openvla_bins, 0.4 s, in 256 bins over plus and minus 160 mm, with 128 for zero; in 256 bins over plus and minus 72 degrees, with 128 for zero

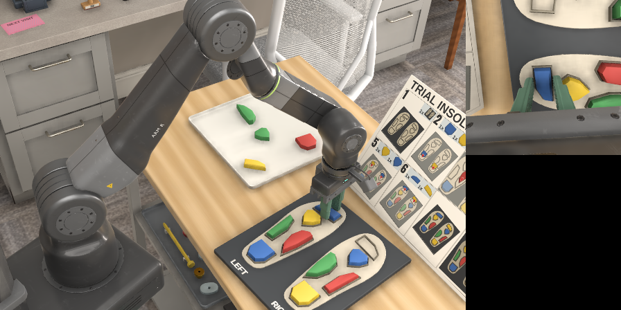R 220 121 1443, -1 74 67, -72 46 -51, 28. Base. Camera 1102, 1 -74 -68

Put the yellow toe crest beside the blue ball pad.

119 107 120 128 125 126 66 128 128 128
